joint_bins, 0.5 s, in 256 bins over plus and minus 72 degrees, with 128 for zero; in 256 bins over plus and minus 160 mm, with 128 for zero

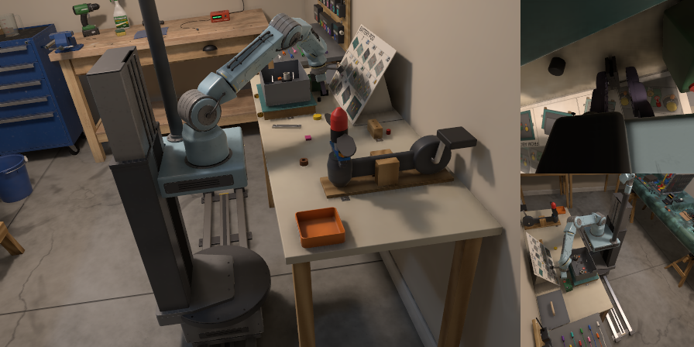R joints -28 61 32 69 -62 66 -119, 558 442 845, 17 -2 -99, 16 99 0, 23. Torso joints 500. Base. Camera 214 -1300 1539, 1 85 -52, 99 -8 -11

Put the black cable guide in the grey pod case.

128 128 128 128 128 128 128 1 128 128 128 128
